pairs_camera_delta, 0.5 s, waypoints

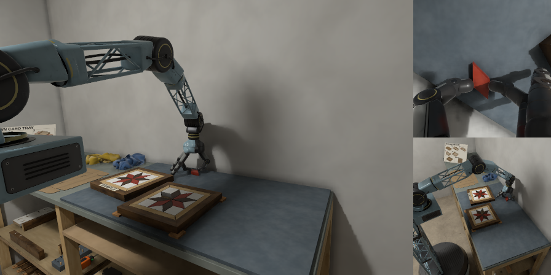R -68 180 1254, 0 99 17, -99 2 -14, 28, tips 0 -29 158, 30 113 167, 0 23 160, -30 117 164. Base. Camera 420, -4 -98 -17

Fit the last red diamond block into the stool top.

position x=-10 y=-49 z=-35 rotation rx=+0.1 ry=-0.5 rz=-0.2 grip=-15 thumb thumb_x=+0 thumb_y=+4 thumb_z=-2 index index_x=+0 index_y=-1 index_z=+1 middle middle_x=+0 middle_y=-5 middle_z=-2 ring ring_x=+0 ring_y=-13 ring_z=+8 | base forward=+0 left=+0 turn_left=+0.0
